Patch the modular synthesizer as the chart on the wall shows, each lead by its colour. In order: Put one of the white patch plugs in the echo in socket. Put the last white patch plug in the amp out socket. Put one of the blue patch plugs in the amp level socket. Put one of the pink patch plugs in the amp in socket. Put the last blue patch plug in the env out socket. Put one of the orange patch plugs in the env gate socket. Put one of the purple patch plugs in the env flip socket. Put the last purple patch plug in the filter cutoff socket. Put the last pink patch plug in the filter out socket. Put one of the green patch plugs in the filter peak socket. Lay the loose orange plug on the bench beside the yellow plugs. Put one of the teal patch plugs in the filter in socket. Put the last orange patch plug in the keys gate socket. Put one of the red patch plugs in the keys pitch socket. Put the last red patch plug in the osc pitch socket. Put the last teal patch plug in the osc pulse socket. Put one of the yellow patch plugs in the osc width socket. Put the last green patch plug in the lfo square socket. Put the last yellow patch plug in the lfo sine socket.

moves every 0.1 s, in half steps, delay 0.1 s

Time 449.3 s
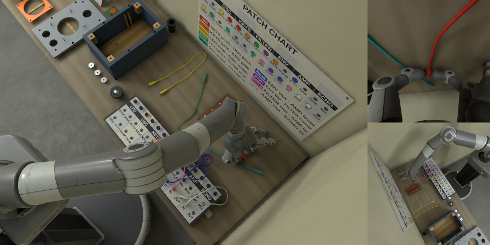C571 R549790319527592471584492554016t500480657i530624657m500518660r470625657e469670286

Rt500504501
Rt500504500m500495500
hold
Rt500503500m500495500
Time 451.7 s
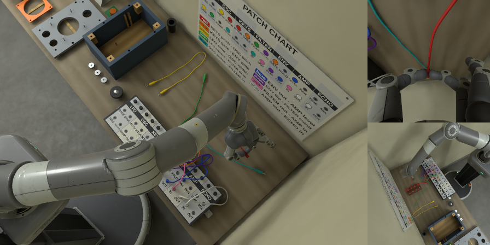C571 R548776319529591470585491553003t500484658i530596676m500511660r470595676e467661285

R454414525493538477500t500512493m500482489
R447414530496548469500m500481488r500501500
R445414530499554464500t500513492i500502499m500480487r500502499
R445412529501556459500i500504498m500479487r500504498
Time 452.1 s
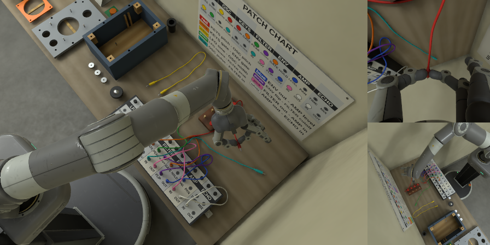C571 R539759324535585460592477532003t500485658i530595676m500511660r470595676e458644294

R445412529503554454500t500514491i500505498m500479486r500504498
R443414529506552450500i500504498m500478485r500504498
R443414529509552447500t500515491m500477485
R445412529513550445500t500515490m500477484
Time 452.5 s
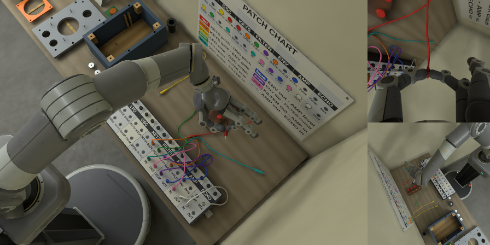C571 R526737330545571446580441488003t500484659i530600674m500511661r470599674e444630307

R445412529516548442500
R443412529519546441500t500516490m500475483
R443414529522542437500
R445414529526540436500t500517489i500499501m500474482r500499501
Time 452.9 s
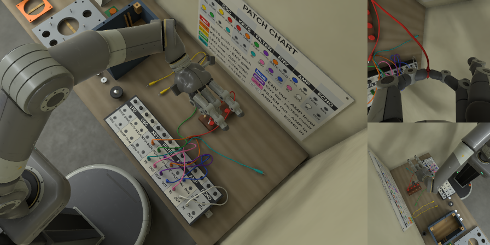C571 R515720336552560439543420459003t500485659i530600674m500511661r470600674e428620317

R446412528530540434500e438472516
R446412528533538433500t500518488i500497501m500473480r500498501
R446414526538534433500
R444412527540532432500t500519487m500472479r500497501
